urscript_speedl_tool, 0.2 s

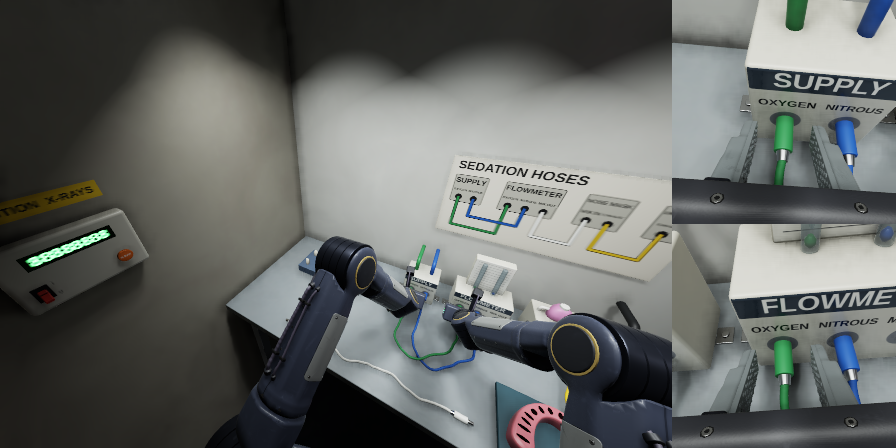R 424 658 491, 39 59 71, 88 0 -48, 44. L 274 659 575, 39 60 70, 87 0 -49, 44. Base. Camera 717, 0 53 85, 100 0 0

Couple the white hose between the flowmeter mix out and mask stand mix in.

speedl(in_tool([0.053, 0.014, -0.148, -0.14, -0.01, 0.10]), a=5) # right
rq_move(150) # right
speedl(in_tool([0.048, -0.047, -0.151, 0.12, -0.01, -0.09]), a=5) # left
rq_move(150) # left
set_base([0.000, 0.000, 0.00])
